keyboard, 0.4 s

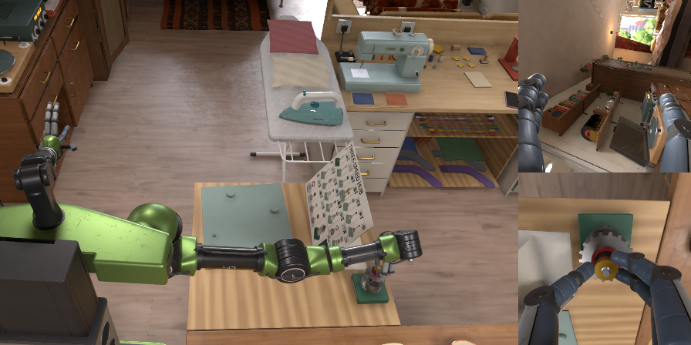R 493 1304 863, 0 100 0, 17 0 -98, 20, tips 0 -20 146, 12 16 147, -12 19 147. L -628 1083 1281, 3 -32 95, 1 95 32, 126, tips 0 75 145, 12 -74 147, -12 -74 147. Base. Camera 2203, 5 71 70, 100 -7 0

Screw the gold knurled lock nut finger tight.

R> d1 e34 x18 thumb 0 16 -6 index 0 -7 -4 middle 0 -13 -3
